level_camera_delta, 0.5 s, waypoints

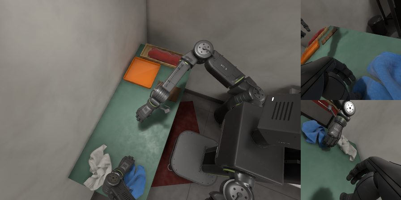R -36 831 238, -7 100 -5, -82 -9 -56, 26, tips 13 20 104, 18 59 105, 3 59 106, -10 59 102, -23 61 92. L -123 953 -10, 0 100 0, -52 0 -86, 23, tips 13 -21 105, 18 -57 105, 4 -57 105, -10 -58 102, -23 -59 92. Base. Camera 1783, 0 92 39, 100 1 0

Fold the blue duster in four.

R500500500500500500501t500500500i500500500m500500500r500500500l500500500 L501516501500501499499t500500500i500500500m500500500r500500500l500500500 B500500500
